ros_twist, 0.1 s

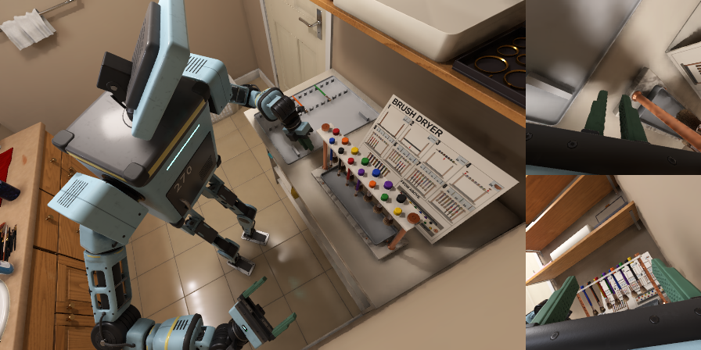R 506 -249 222, 51 73 45, 86 -41 -31, 99. L 377 334 79, 44 -4 -90, 87 -22 44, 18. Base. Camera 632 -273 906, -38 42 -82, 89 41 -20

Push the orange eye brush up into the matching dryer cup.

right_twist: {linear: {x: 0.000, y: 0.000, z: 0.000}, angular: {x: 0.00, y: 0.00, z: 0.00}}
right_gripper: {position: 0.100}
left_twist: {linear: {x: -0.137, y: 0.235, z: 0.007}, angular: {x: -0.38, y: 0.52, z: 0.72}}
left_gripper: {position: 0.018}
cmd_vel: {linear: {x: 0.000, y: 0.000}, angular: {z: 0.00}}
